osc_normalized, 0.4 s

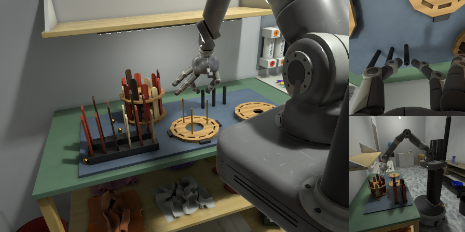R 684 -236 107, 26 -11 -96, 50 86 4, 22, tips 0 -24 176, 30 120 161, 0 22 178, -30 125 157. Base. Camera -137 426 521, 76 -46 -46, -55 -84 -6

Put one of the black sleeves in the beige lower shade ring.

[0.004, 0.001, -0.054, 0.000, 0.000, 0.000, 0.91, 0.000, 0.037, 0.000, 0.000, 0.000, 0.000, 0.000, -0.042, 0.000, 0.000, 0.000, 0.000, 0.000, 0.000, 0.000]
